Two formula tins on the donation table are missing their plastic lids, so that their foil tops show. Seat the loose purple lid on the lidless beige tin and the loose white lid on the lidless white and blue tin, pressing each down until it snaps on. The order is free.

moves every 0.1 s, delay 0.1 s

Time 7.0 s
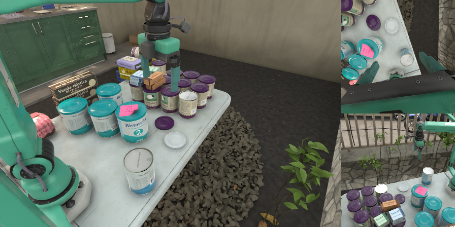C538 R491563369500600500571500430110

hold
R500503501
R501508503500499500500
R503519506500497500500
R506532510500496500500
R508546513500494500500
R510556516500493500500
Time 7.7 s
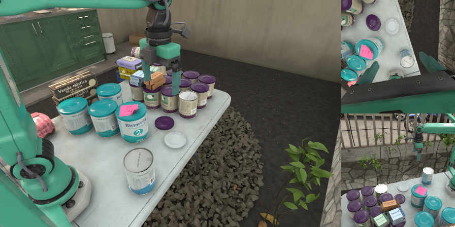C538 R492568371500600500573500431110

R511562518500492500500
R512566519500491500500
R512567520500491500500
R511567520500491500500
R511566519500491500500
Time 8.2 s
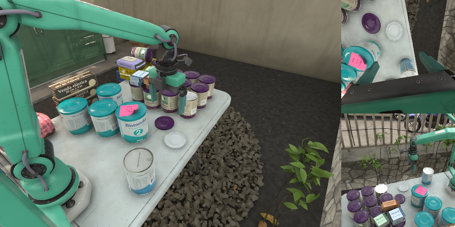C538 R497594378500600500580500440110

R511567519500491499500
R511567518501491499500
R511567518500492499500
R510563516500492500500
R509558514500493500500
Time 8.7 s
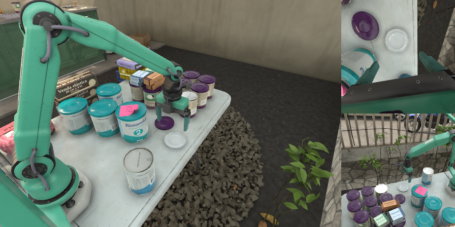C538 R501621386500600500587500451110

R506546511500494500500
R504533507500496499500
R502519504
R501510502
R500504500500499500500
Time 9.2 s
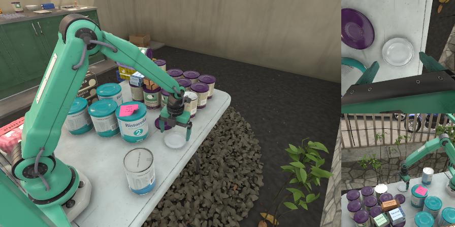C538 R504640390500600500591500458110

hold
hold
R500500500
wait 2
R501503501
R501507501
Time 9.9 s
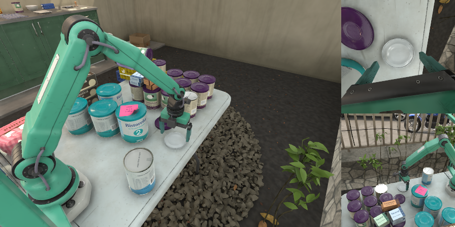C538 R504641390500600500591500458110

R501514501
R501519501
R501519501
R500514501
R500508500
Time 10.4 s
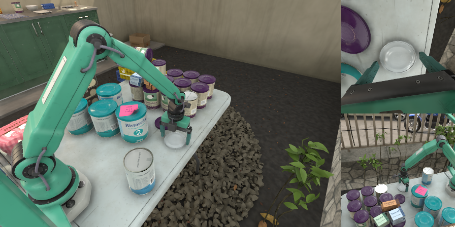C538 R504647391500600500591500458110

R500505500
hold
hold
hold
R500500500500500500487
hold
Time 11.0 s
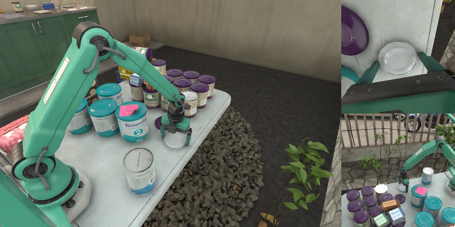C538 R504648391500600500591500458110

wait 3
R500500500500500500497
hold
hold
R500495500
R499489499
R499477498
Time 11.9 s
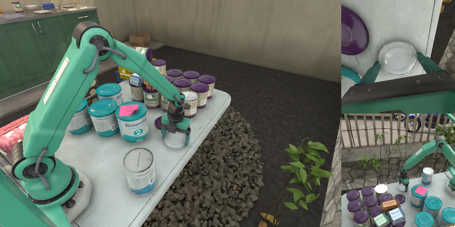C538 R504648391500600500591500458100

R497467495
R494455489
R489448483
R485446476
R481448470
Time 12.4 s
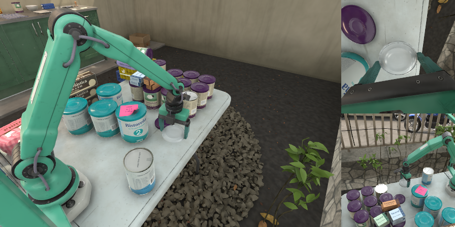C538 R502632387500600500591500458100

R478451465
R476455461
R473459457
R472463454
R470467453
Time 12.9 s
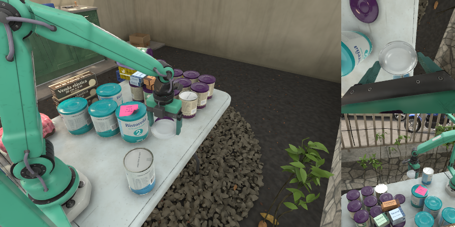C538 R493612372500600500591500458100

R470471451
R469476450
R468480449
R470486453
R474493459
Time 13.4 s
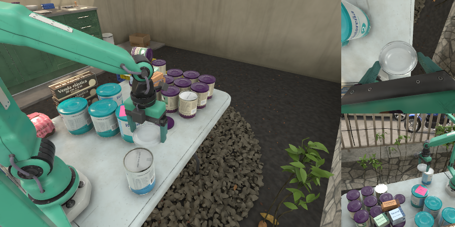C538 R480601351500600500591500458100

R481500470
R488504481
R494505491
R498503496
hold
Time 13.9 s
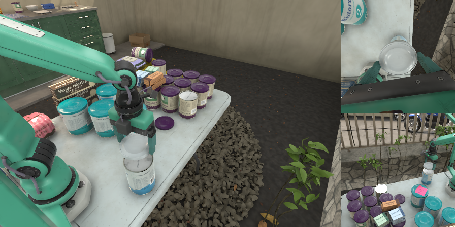C538 R473601341500600500591500458100

hold
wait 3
R499508498501500497500
R498517496501500495500
R497526496501500494500
R498529497501500494500
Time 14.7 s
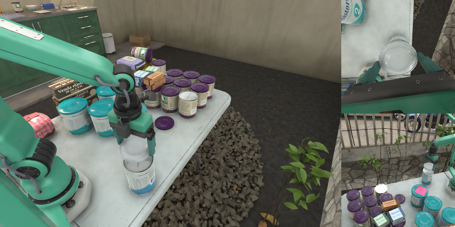C538 R473604341502600501591498458100

R499525498
R501519499
R503511500500500499500
R504506501
R503503501500500501500
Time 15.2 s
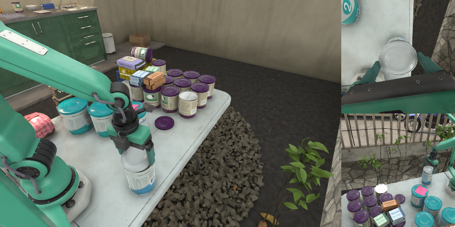C538 R473613340507600502591494458100

R502504501500500502500
R501505500499500505500
R500506500498500507500
hold
hold
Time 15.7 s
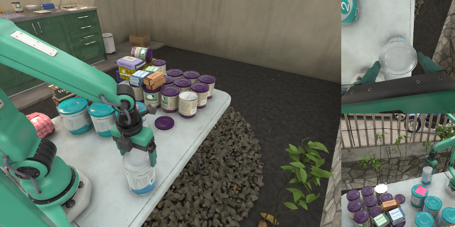C538 R474615340503600501591498458100

hold
hold
R500500500500500500509
hold
hold
hold
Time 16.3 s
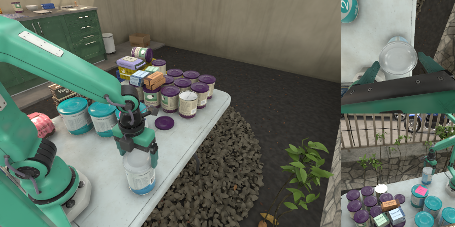C538 R474615340500600500591500458109

R500497500
R500491500
R500487500
R500488500
R500492500
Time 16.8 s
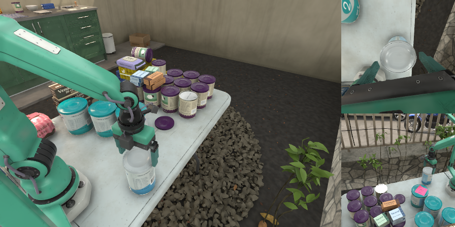C538 R474613340500600500591500458109

R501495500
R501498500500500500470
R500500500
R500503500
R500506500
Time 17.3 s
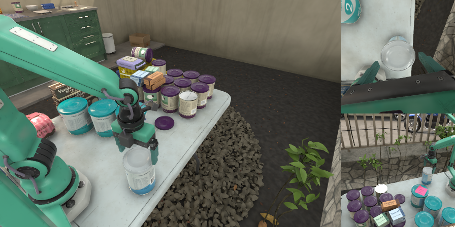C538 R474611340500600500591500458096

R500509500
R500510500
R500510500
R499508500
R499508500
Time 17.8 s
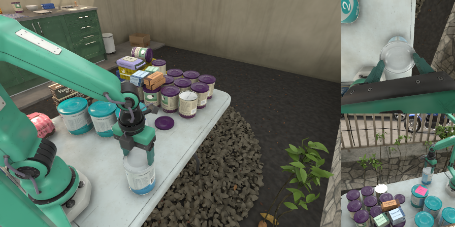C538 R474614340500600500591500458079

hold
hold
hold
R499510500
R499512500
R499514500
R499515500
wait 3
R500509500
R500503500500500500500
R500491504
R502479511500499500500
R506471528500497500500
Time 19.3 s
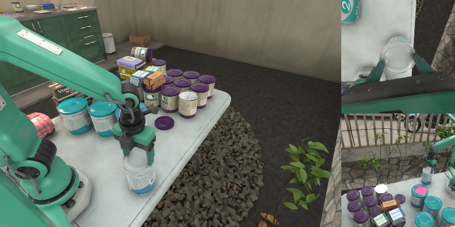C538 R474614340500600500591500458079

R510471544500495500531
R512476556500494500500
R513481561500494500500
R513484563500494500500
R514485565500494500500
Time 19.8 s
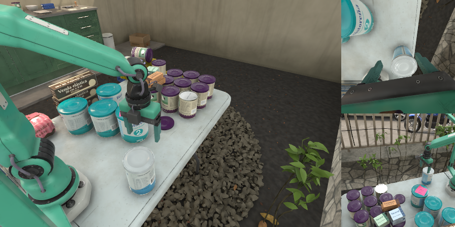C538 R478603357500600500593500464100

R514487565500494500500
R514489566500494499500
R514491566500494499500
R514493566501494499500
R514496566500494500500
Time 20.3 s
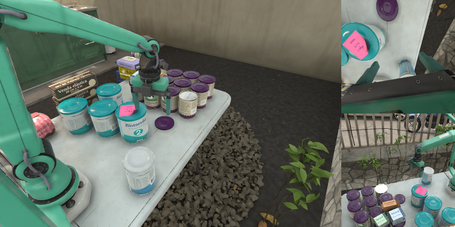C538 R483598384500600500596500472110

R514499566500494500500
R514504566500493500500
R514512563501493499500
R512526553501494499500
R509541540501494499500
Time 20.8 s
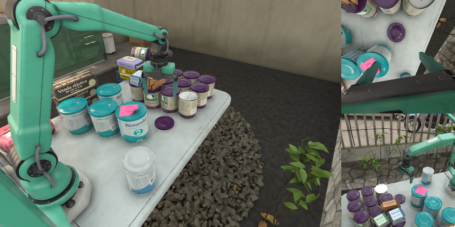C538 R489598411500600499598500481110

R505554524500494500500
R502562512500494500500
R501566503500494500500
R501566500501494500500
R500561499500494500500
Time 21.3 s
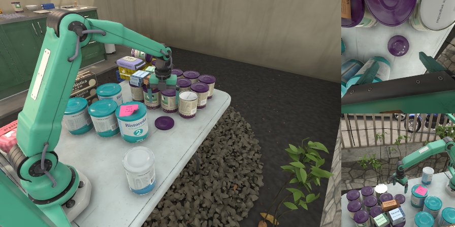C538 R492619422500600500599500490110

R500553499500495500500
R500539500
R500526500501498500500
R500514500
R500506500500499500500
